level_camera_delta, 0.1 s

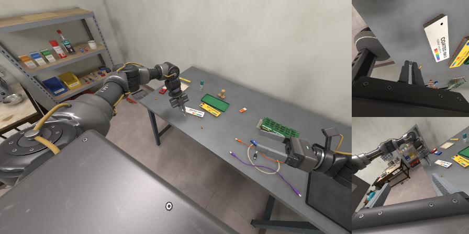R 300 373 206, -79 21 57, 61 38 70, 110. L 52 598 535, 34 90 -29, 89 -20 42, 9. Camera 677, 0 77 64, 100 0 0

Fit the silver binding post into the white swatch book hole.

R500500500 L502488510518506499491
